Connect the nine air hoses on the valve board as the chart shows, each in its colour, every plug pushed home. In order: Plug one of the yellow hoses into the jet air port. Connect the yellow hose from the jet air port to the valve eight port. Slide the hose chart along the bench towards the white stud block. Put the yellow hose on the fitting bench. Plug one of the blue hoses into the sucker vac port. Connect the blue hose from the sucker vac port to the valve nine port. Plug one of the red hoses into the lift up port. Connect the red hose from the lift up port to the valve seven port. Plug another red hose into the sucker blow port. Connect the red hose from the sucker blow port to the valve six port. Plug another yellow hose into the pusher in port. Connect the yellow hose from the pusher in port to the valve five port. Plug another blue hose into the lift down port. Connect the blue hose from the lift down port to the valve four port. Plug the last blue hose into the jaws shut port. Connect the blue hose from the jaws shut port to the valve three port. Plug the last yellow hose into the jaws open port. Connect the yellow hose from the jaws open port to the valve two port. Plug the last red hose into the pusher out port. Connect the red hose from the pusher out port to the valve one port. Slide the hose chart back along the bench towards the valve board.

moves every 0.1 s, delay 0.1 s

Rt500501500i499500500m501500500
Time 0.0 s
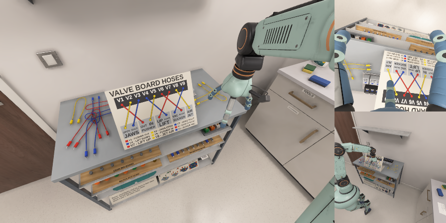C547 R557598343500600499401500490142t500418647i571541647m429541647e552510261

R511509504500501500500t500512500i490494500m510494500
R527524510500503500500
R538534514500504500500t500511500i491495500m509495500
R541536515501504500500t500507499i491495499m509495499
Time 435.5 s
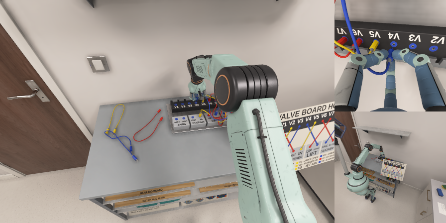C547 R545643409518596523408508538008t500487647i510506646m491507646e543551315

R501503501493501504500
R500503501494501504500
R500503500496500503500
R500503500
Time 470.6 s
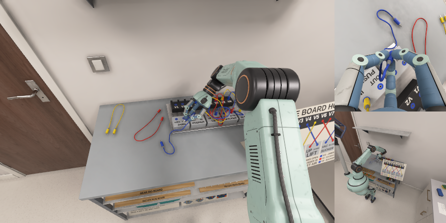C547 R528639367447572457441505580008t500489647i510505646m490508647e556554317

R492500513502507467500
R492502512506508468500
R492504511510510469500
R493507510514512471500
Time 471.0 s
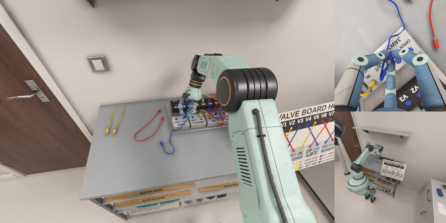C547 R526639373484590461457529585008t500489647i511505646m490508647e544553316

R494509508517513474500
R494508507519512478500
R496505503513508487500
hold
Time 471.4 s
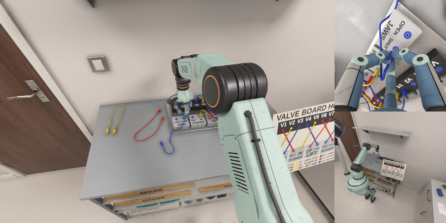C547 R524643378516597483484520597008t500489647i511505646m490508647e534548311

R500501500
hold
R500501500
R501503500
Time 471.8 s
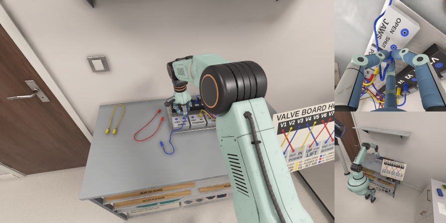C547 R524643378519597486487516598008t500489647i511505646m490508647e533547310

R502505500499500501500
R501506500
R501505500499500501500
R500504500
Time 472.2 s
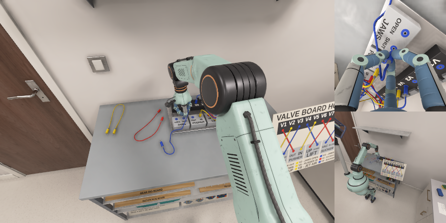C547 R524645378518597486487517598008t500489647i511505646m490508647e534547311

R500503500
R500504500t500510495i489494494m512491493
R500505500t500508496i491496495m510492494
Rt500510495i490495494m512492493
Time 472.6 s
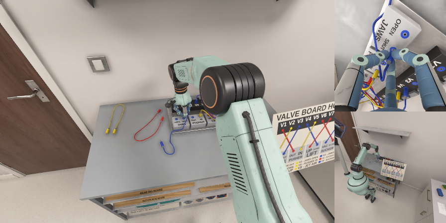C547 R524646378518597485487517598008t500489647i511505646m490508647e534548312

Rt500511495i488494494m513491492
Rt500512494i487494493m515490491
hold
Rt500514492i484492490m517488488
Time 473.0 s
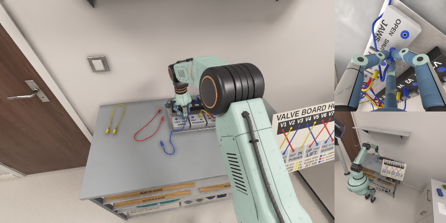C547 R524647378518597485487517598008t500489647i511505646m490508647e534548312

Rt500521487i476487482m525483480
R500503500t500523486i473486480m528482478
R500505500t500523486m528482478
R500508500
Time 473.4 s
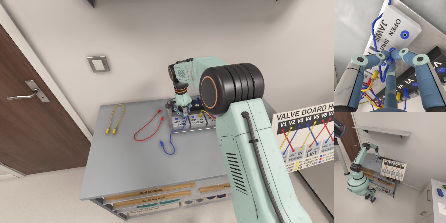C547 R524647378518597485487517598006t500490646i510505645m490508646e534548312

R500509500
R500510500
R500512500
R500513500
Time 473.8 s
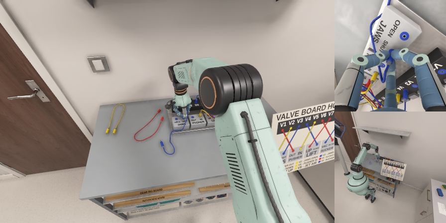C547 R524648379518597486487517598006t500490646i510505645m490507646e533549312

R500512500
hold
R501506500
R501503500
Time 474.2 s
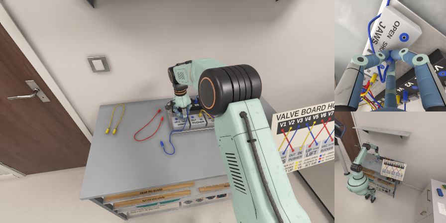C547 R524649379518597486487517598006t500490646i510504645m490507646e533550313

hold
R500503500
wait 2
Rt500512494i486492492m515490491
R501502500t500501500i499500500m501500500
Rt500498500i502501500m498501500
R501501500t500496500i503502500m497502500
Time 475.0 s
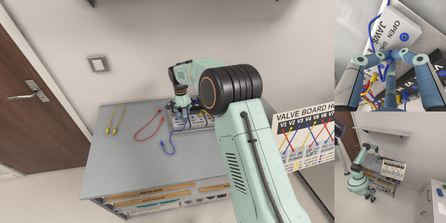C547 R524649378518597485487517598009t500489647i511505646m490508647e534549312

R500497500t500489499i509506500m491504499
R500490500t500476499i520513500m481510499
R500482500t500481499i517511500m484508500
R500476499500499500500t500489500i510507501m489505501
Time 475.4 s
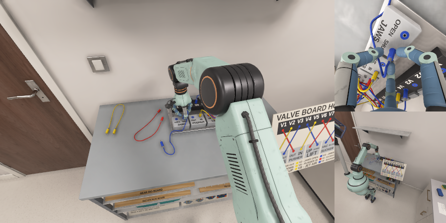C547 R524646378518597485487517598037t500472646i523513646m478514646e534549312

R500471499499495501500
R500470500499489503500m499500500
R500478500498480505500
R500487500498473506500
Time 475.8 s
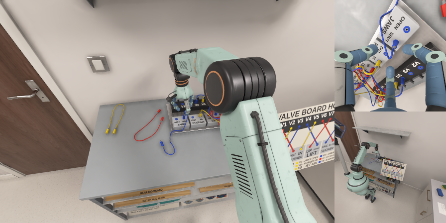C547 R524634378516598487475517595051t500467646i529517647m471517647e535543308

R501492500498470506500
R501492500498469506500
R500492500498469506500
R500492500499469506500
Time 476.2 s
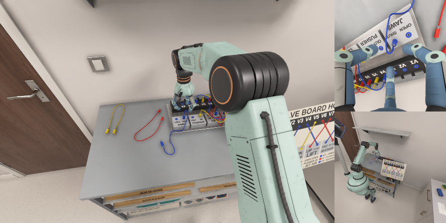C547 R524630378512599490434516573051t500467646i529517647m472517646e536540305

R501492499500470506500
R501492499500470506500
R500492500500469505500
R500493500501468504500
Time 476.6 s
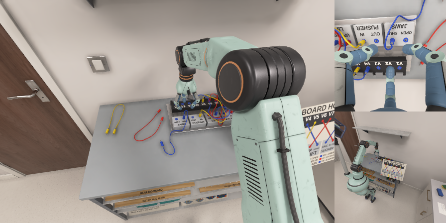C547 R524627378507600494407509536051t500467646i529517647m472517646e538536302

R500492500501468504500
R500491499501469504500
R501492500502469504500
R501493500503471503500
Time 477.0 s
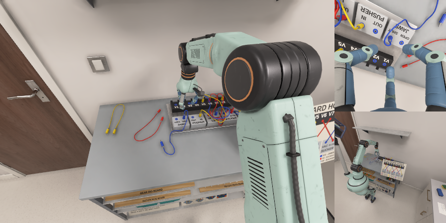C547 R524623378502600498401502490051t500467646i529517647m472517646e540533300

R500496500502482502500
hold
hold
hold
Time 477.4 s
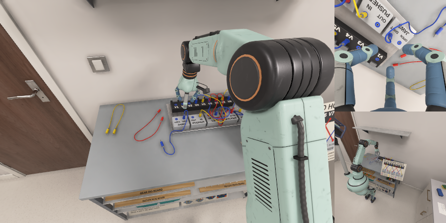C547 R524622378500600500405500468051t500467646i529517647m472517646e541531298

R492501490500512500500t500506500i495497500m505497500
R485503480500524500500t500502500i498499500m502499500
R483503478500531500500t500507498i491495497m508495497
R484503480499534500500t500505500i495497500m504498500
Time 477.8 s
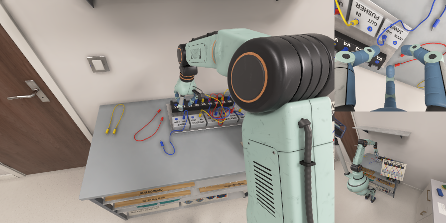C547 R520623373500600500400500491044t500470646i526515647m474515646e540528295

R485503482499535500500t500504500
R486503482500535500500t500502501i498499501m501499501
R486503481500535500500t500504501i497498501m503498501
R485503481500535501500t500502499i496498498m503498499
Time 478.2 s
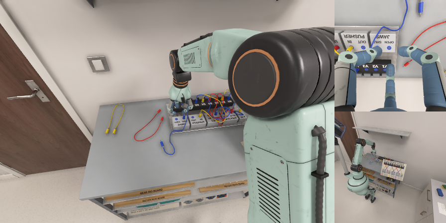C547 R514624365501600500409501542035t500475646i521513647m478513646e538525290

R485503482500535501500t500509497i488493495m511494496
R486504482500535500500t500503499i496498499m503498499
R486506482499535500500t500508498i491495497m509495497
R487508483500535501500t500499501i501500501m500500501
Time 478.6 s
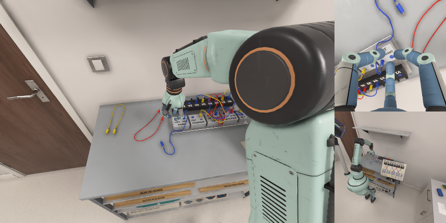C547 R507626357501600500443501582019t500481645i514508644m485509644e536522286

R487510484500535501500t500497502i505503502m496502502
R488512485500535501500t500495502
R488515486500536500500
R490517487500536500500
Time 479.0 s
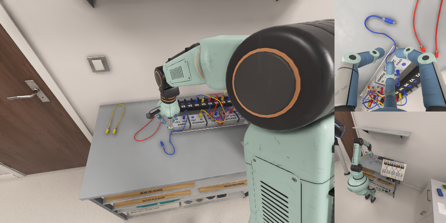C547 R502630350501600500492500600025t500479646i517510646m482510646e534522284

R492519489500535501500
R493520491500535501500
R494521493500535501500
R495522495500535501500
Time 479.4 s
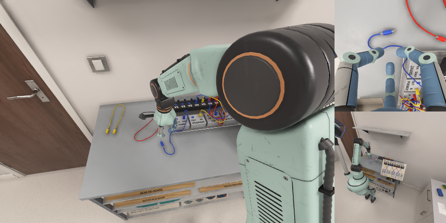C547 R498639346501600500543500590027t500478646i518511646m481511646e532523285

R497523496500535500500
R497524496500535500500
R497523496500535501500
R498521497500532501500
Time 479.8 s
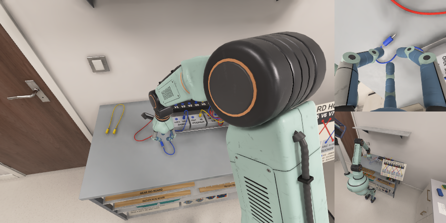C547 R497649344501600500583500556027t500478646i518511646m481511646e529526288

R499513498500520500500
R500505499500507500500
hold
hold
